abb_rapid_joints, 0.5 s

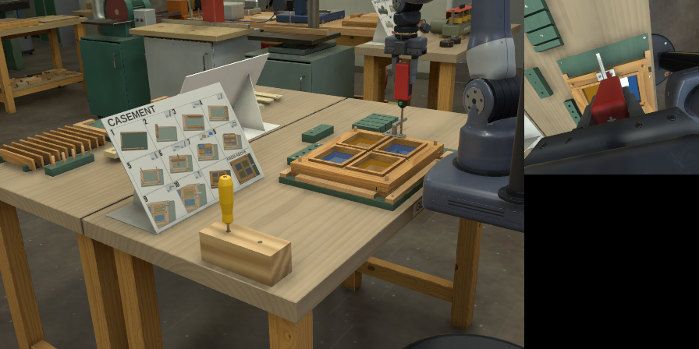R joints 30 15 98 0 67 -122, 372 -180 242, 0 1 -100, -100 -2 0, 42. Torso joints 570. Base. Camera -336 1410 642, 57 -73 -38, -80 -60 -4
MoveAbsJ [30.2,14.8,98.4,0.3,67.0,-121.6], vmax, fine, tool0;
g_MoveTo 41.9;
Set_torso [570.3];
Set_base [0.0,0.0,0.0];

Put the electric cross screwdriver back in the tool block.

MoveAbsJ [30.1,14.7,98.2,0.2,67.2,-125.0], vmax, fine, tool0;
g_MoveTo 32.0;
Set_base [0.0,-0.1,0.0];
